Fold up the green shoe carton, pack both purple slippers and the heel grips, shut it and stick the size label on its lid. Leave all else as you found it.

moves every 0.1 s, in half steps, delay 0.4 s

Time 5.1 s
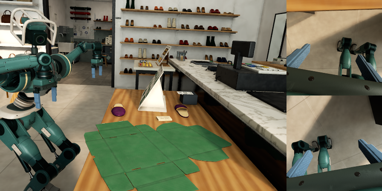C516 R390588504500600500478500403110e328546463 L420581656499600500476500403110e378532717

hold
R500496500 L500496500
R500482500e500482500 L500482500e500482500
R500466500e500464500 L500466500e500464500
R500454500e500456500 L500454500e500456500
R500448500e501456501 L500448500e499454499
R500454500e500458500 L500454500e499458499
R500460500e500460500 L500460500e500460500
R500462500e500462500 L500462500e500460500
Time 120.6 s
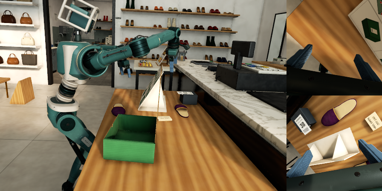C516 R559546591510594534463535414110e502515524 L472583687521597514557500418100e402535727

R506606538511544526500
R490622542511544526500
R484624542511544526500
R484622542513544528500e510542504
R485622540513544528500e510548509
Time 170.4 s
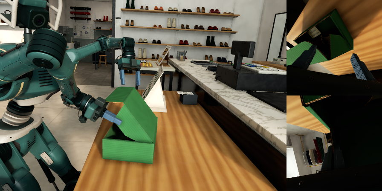C516 R487583446590542487516496599003e441514394 L490562515502592461585519549082e449516596

L513498437503546521500e544514373
L503508449501532514500e526516405
L492522461499518507500
L483534468
L479540473
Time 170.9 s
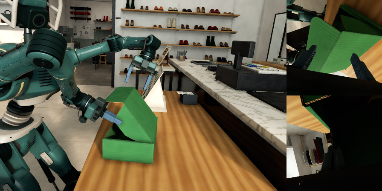C516 R487583446590542487516496599003e441514394 L496559495459588475591542498082e467517560

L479536476
L486522485
L498508496
L501502499
hold
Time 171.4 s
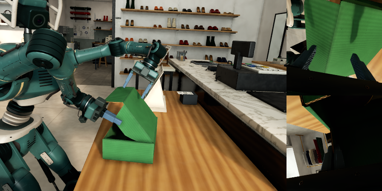C516 R487583446590542487516496599003e441514394 L492567485452586480588546488082e469521553

R500500500501498501519
hold
hold
R500500500499498501500
R499504499497498503506
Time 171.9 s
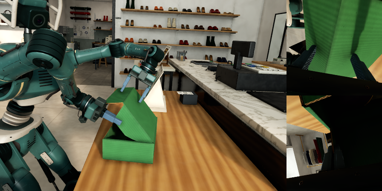C516 R487583446590542487516496599003e441514393 L491569484452586480588546488082e469521553

R486522501501498517500
R473540503503496532500
R466548502502494540500e484512470
R468544493502496540522e480516463
R480518450500496530500e442498432
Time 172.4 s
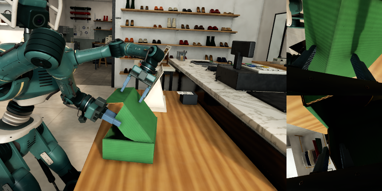C516 R486584446589545488515497599028e440514392 L491569484452586480588546488082e469521553

R496488405500498521540 L500502500501500499500
R517480400500500524540e393502407 L494506500500500494500
R541480418500500533535e424518438 L492512500498500490500
R565480443502500542500e479520479 L493514502498500490500
R579478463503502551500e532514515 L492514503499500489500
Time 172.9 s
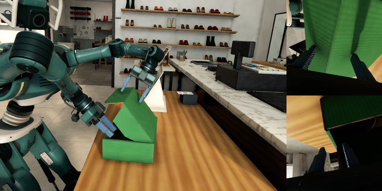C516 R480593438570571492512500599050e426514376 L491569484452586480588546488082e469521553

R579482477504502552500e562502542 L493512502499500489500
R574484486504502549500e573498557 L493510502500500492500
R569486495504502544500 L492510500500500492500
R565494526503502532500 L490512502498500490500
R563504559501500520500 L492512500498500490500
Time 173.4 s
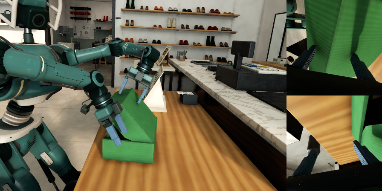C516 R494587421538592495513500599090e424518373 L488571484460589479592538488082e468519558

R557514589500500508500 L494508500498502493500
R550522606
R547524612
R547524612
R547526609
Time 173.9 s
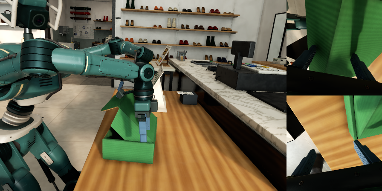C516 R512585429507600499513500599090e445521395 L486574484468592478595530488082e467518562

R541536598
R521566564
R503584530
R495556509
R493518502
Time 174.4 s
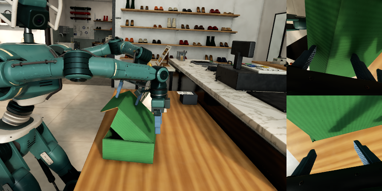C516 R525592461506600500513500599090e457531427 L486574484468592478595530487082e467518562

R496500499
hold
hold
L500502500501500499496
L500508500501498490500
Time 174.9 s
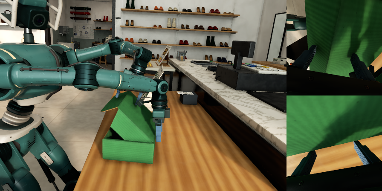C516 R525605467507600499513500599090e457537430 L486574484468592478595530487082e467518562

L499514501498500482494
L496516502496500478500
L497516500497500476495
L500514500499500477500
L503514500497500479496
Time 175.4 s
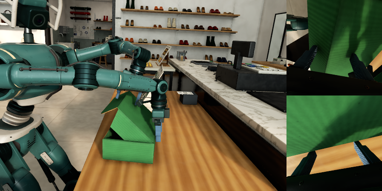C516 R525605467507600499513500599090e457537429 L486575484475594477596523487076e466517564

L503514500497500479500
L503514500497500479494
L503512500496500478500e489484509
L503514500496500478495
L506514500497500476500
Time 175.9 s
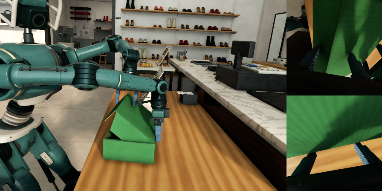C516 R525605467507600499513500599090e457537429 L485579484495597475599502487068e464515569

L506514500499500475490
L508518500497498470489
L506524500495500466500
L500528500495500466500
L494534500497500470506
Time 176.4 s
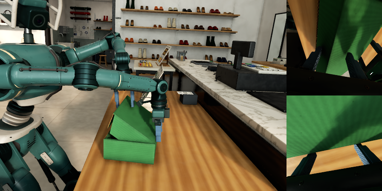C516 R525605467507600499513500599090e457537429 L486582485516595472597480487050e461511571

L490542502499500475500
L486542501499500483517e515520486
L487528502500498503500e507506490
L490512502502498518500
L490506502504500525500
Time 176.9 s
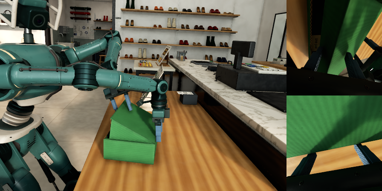C516 R525605467507600499513500599090e457537429 L484590485541585468588453488054e462511570

L485508502503500530510
L482512502505500534500
L483518504506500535506
L485522502505500531500
L487524502503500527500
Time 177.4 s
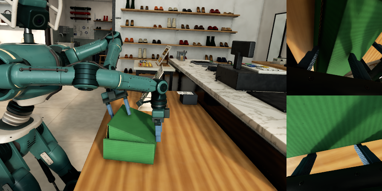C516 R525605467507600499513500599090e457537429 L480594485528591470594467488079e462511569

L490526502501500520500
L493528502502500513500
L496524502
L500516500
L500510500
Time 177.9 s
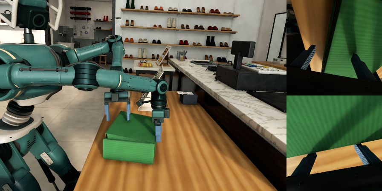C516 R525605467507600499513500599090e457537429 L477599486504596473599492487085e465517569

hold
hold
R501462487 L489468525e483478528
R498424469 L479430548e464462559
R480414447e485434439 L476408557e453460571
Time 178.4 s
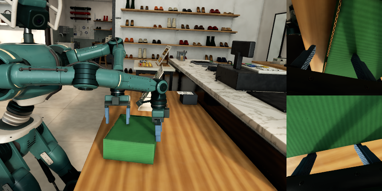C516 R525605467507600499513500599090e457537429 L476602486503596473599493487085e465519568

R462428431 L476408557e449468569
R457434422 L477408552e447474568
R456434420 L479414551e448480561
R456434423 L485446532
R462440428
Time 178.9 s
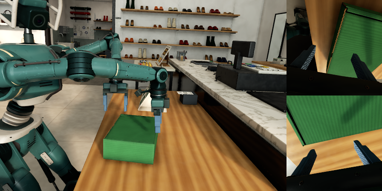C516 R521588456507600499513500599090e454524416 L472585497502596474599494487085e456511583

R476464455
R492490485 L503500500
R500500500
hold
hold
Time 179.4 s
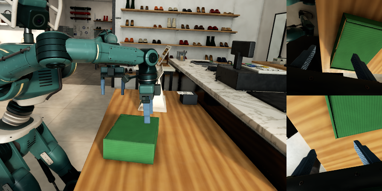C516 R510573437508600499513500599090e443514397 L468573504502597474599494486085e449508591

hold
R487478467512512489460
R471454434526526480460
R464442417531530474460
R464442420531528474460
R467442423530528476463
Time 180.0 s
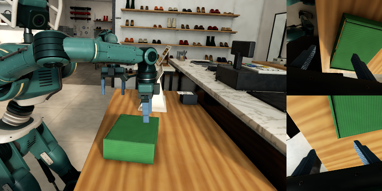C516 R510572437508600500514499599089e440513392 L469573505502597474599494487085e449508591

R467444420530528476500
R467444420530528476500
R469442418530528476500
R470442420530528476500
R470446425527526479500
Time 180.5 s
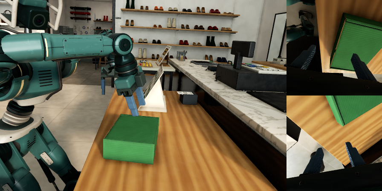C516 R501556415535591522536466587045e412517366 L469573504502597474599494487085e449508591

R482468454516516488500
R495490485
hold
hold
B500501501
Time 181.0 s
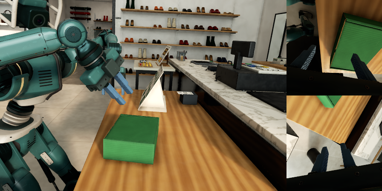C516 R492541393561573532544436563030e390528356 L469573504502597474599494486085e449508591

B501504510
L500500500499500501500 B503511526
R502500504 B505518543
L502502504 B505523555
B505526561
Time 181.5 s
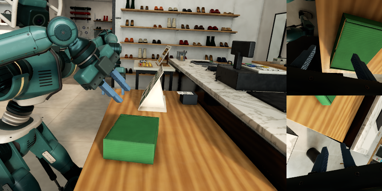C516 R492541393561573532544435562030e392528357 L469573505502597474599494487085e448508592

B506526561
B505523555
B504517542
B502510526
B501504512
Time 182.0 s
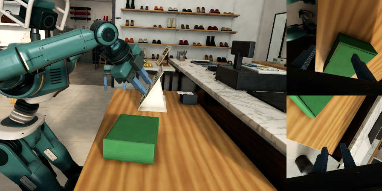C516 R512541428553573543532436570030e423527376 L468573534507596474600495506085e429509617

B503504512
B507510527
B510517545
B512522557
B514523561
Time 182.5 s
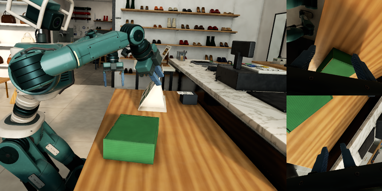C516 R521541452548573549523436573030e437527387 L464573551510596475598495518085e419509628

B513522560
B511519553
B509515540
B505508522
B502503510
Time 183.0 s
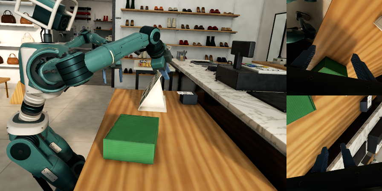C516 R533541491538573557509436576030e464527414 L459573578514596477593495536085e397509646

B505504515
B510508531
B516513548
B519517559
B520518562
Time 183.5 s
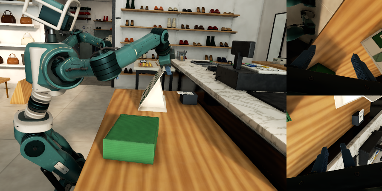C516 R537541514531573561500436577030e476527428 L453573592517596479589495546085e386509652

B519517560
B516514551
B511510536
B505505518
B503502510
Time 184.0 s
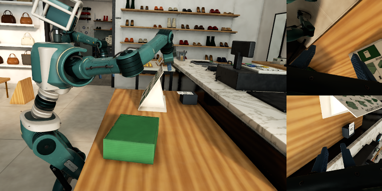C516 R540541557518573566485436575030e499527462 L442573617520596483577495563085e363509662

B507502518
B513505535
B519509551
B522511559
B523511562
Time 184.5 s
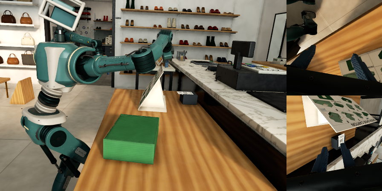C516 R538541579511573568477436573030e507528478 L435573628522596485570495571085e353509665

B522510559
B518508549
B513505535
B506502517
hold
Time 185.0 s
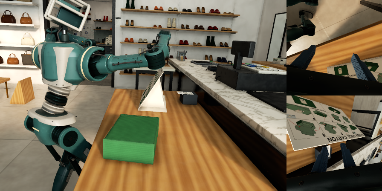C516 R532541621497573568462436567030e522527517 L420573647525596490554495584085e331509666

hold
hold
hold
hold
hold
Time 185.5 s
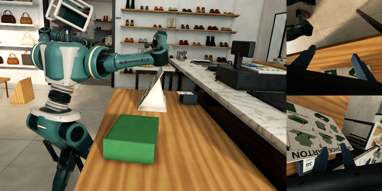C516 R526541638491573568457436563030e525527530 L413573654525596492547495588085e325509666

R556498510507508504500
R610498518513514506500
R628500504515516508500
R628498489517516508500
R627496474517516508500
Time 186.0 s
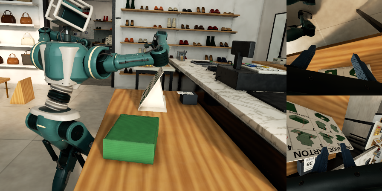C516 R531540638492571570459434563030e525528530 L413573654525596492547495588085e325509665

R626498467517518508500
R616504467516516509500
R602516467516516509500
R562548475519514509500
R526582480519514509500
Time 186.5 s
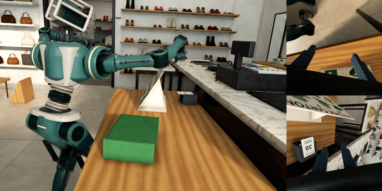C516 R566540635498559581474422556030e526531531 L413573654525596492547495588085e325509665

R498604485518514510500
R481614488518512510500
R477620490519512512500
R478620488519512512500
R479610487516510509500
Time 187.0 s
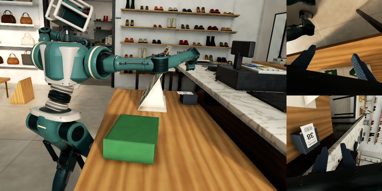C516 R580556628505544590489411544030e525538525 L413573654525596492547495588085e325509666

R481598488513508509500
R487574491510508507500
R494534497
hold
hold
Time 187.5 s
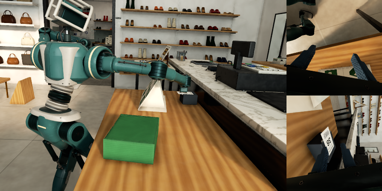C516 R575588625511530595502404530030e523544520 L413573654525596492547495588085e325509666

hold
hold
hold
R500498500
hold
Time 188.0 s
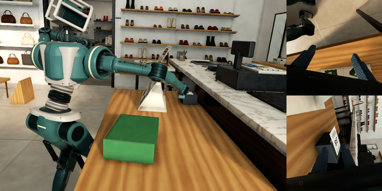C516 R574592625512528595503404527030e523545520 L413573654525596492547495588085e325509666

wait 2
R505510518501500501500
R511522539504500501500e512510543
R511528548
R511522548504500498500
R510526546504500498500
R510524543506500500500
R507514525
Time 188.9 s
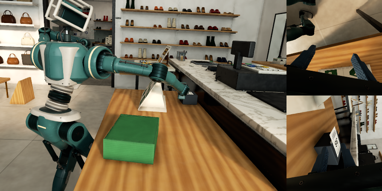C516 R576595631512526596503403526030e525547528 L413573654525596492547495588085e325509665

R502504507
hold
hold
hold
hold
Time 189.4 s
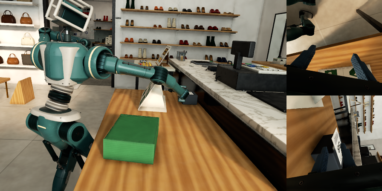C516 R578600641512522597503402522030e526553538 L413573654525596492547495588085e325509665

R501500499
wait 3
R497506527
R495512554
R496514558501500499500
R503512545503500500500
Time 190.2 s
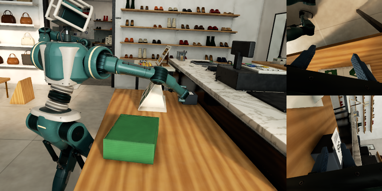C516 R578600640512522597503403522030e526553537 L413573654525596492547495588085e325509665

R504506522
hold
hold
R500498500501500499470
R500500500
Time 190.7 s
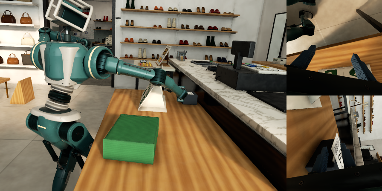C516 R578603652512521597503402521030e526557549 L413573654525596492547495588085e325509665

hold
hold
hold
hold
hold
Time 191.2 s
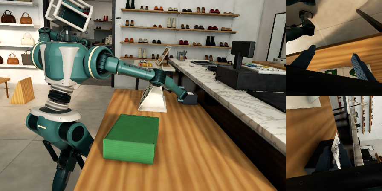C516 R578603652512520597502402520011e526557549 L413573654525596492547495588085e325509665

hold
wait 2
R503488500
R507468501
R516448501
R521446500
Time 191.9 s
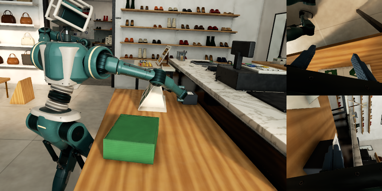C516 R578602652512519597502402519000e526557549 L413573654525596492547495588085e325509666

R524440500
R525430499499500501500e504460501
R521406495497502500500e507442490
R515382489496502499500
R506376487496500502500
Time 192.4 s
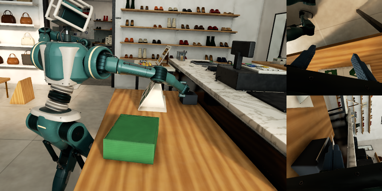C516 R581591652512520597502402520000e527551548 L413573654525596492547495588085e325509665

R508372488496500502500
R508368488496500502500
R504372490496498502500
R481390497497494500500e492466491
R454414507497490500500
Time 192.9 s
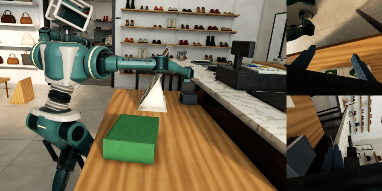C516 R585561650512524596503403524000e527534543 L413573654525596492547495588085e325508666

R419450519499482499500
R388476529500476500500
R370494534501472501500
R365498535501470501500
R362498535500470500500
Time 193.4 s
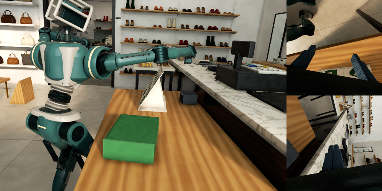C516 R579532649506527596502404527000e526524539 L413573654525596492547495588085e325509665

R363498530500470500500
R363498525500470500500
R362502516500470500500
R363502501501468501500
R363502488501468501500
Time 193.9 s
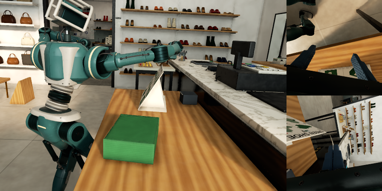C516 R543531658481528594494404527000e525524537 L413573654525596492547495588085e325509665

R363504477500468500500
R362504471500468500500e499494499
R364504469500470500500
R364504469500470500500
R365504468499468501500
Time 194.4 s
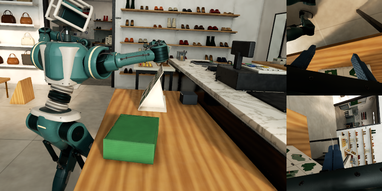C516 R505532659455527585487404524000e525524538 L413573654525596492547495588085e325509665

R377504470499470501500
R425504482501482501500
R477500493
hold
hold
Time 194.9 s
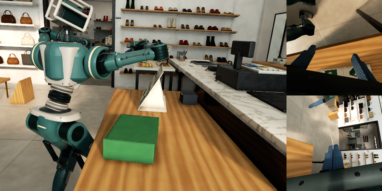C516 R466533651432528568480404520000e525521542 L413573654525596492547495588085e325509665

hold
hold
R500500503
hold
hold
